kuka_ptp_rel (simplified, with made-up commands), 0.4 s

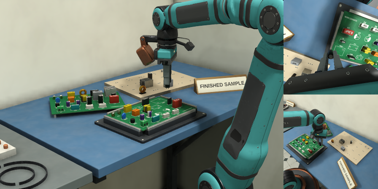R joints 21 -24 127 -1 77 -46, 384 -126 98, 0 -2 -100, -42 91 -1, 17. Base. Camera -585 1161 601, 61 -72 -33, -77 -64 -1

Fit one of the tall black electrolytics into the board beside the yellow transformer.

PTP_REL {A1 -14.78, A2 -6.40, A3 3.92, A4 0.40, A5 2.79, A6 -23.85}
GRIP(11.1)
